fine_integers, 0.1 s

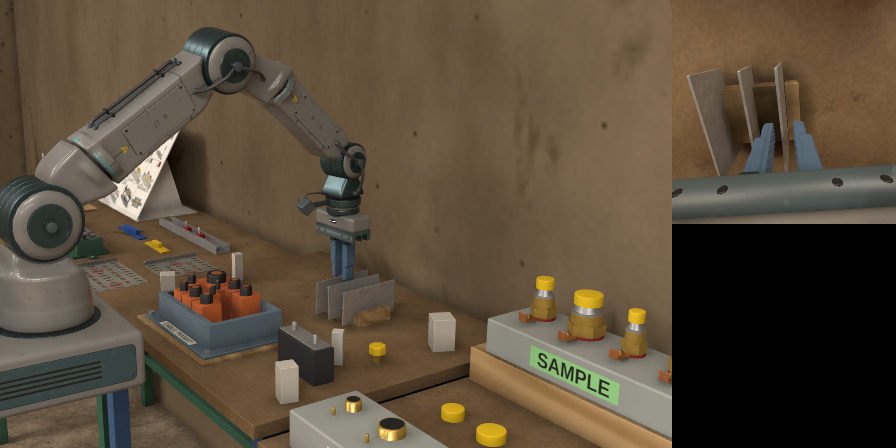R 656 69 80, 0 0 -100, -11 99 0, 20. Base. Camera -293 -1347 629, 53 81 -26, 84 -55 1
65650,6861,7977,-1692,31345,-3,1964,0,0,0

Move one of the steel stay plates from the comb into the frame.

65606,6965,7205,-1687,31280,-84,1964,1,0,-1
